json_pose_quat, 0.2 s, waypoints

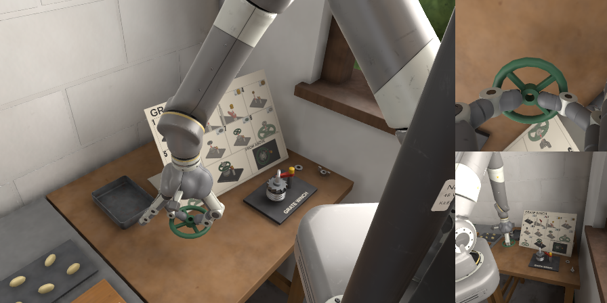R 323 373 80, 0 0 -100, 31 95 0, 18, tips 0 -23 158, 30 108 170, 0 18 160, -30 95 176. Base. Camera -267 336 726, 80 -7 -60, -7 -100 2
{"arm": {"position": [0.323, 0.373, 0.080], "rotation": [0.001, -0.157, -0.988, 0.001], "gripper": 0.018, "thumb": [0.000, -0.023, 0.158], "index": [0.030, 0.108, 0.170], "middle": [0.000, 0.018, 0.160], "ring": [-0.030, 0.095, 0.176]}, "base": [0.000, 0.000, 0.000]}

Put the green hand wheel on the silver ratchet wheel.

{"arm": {"position": [0.347, 0.312, 0.110], "rotation": [-0.001, -0.304, -0.953, 0.004], "gripper": 0.005, "thumb": [0.000, -0.010, 0.150], "middle": [0.000, -0.003, 0.148], "ring": [-0.030, 0.094, 0.177]}}
